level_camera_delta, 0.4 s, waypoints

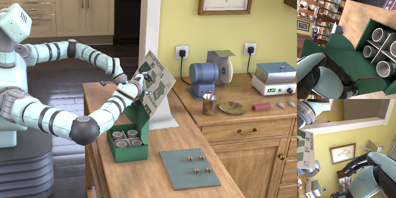R 41 752 1574, 63 57 53, -7 -65 76, 44, tips 13 11 105, 18 68 106, 3 68 106. L -30 922 1716, 40 90 17, -38 0 92, 0, tips 13 -23 104, 17 -31 101, 4 -35 103. Base. Camera 1106, 2 46 89, 100 -5 0

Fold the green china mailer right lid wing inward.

R516563459467514513501t500500500i500500500m500500500 L500500500500500500500t506465483i497518486m501510493 B500500500
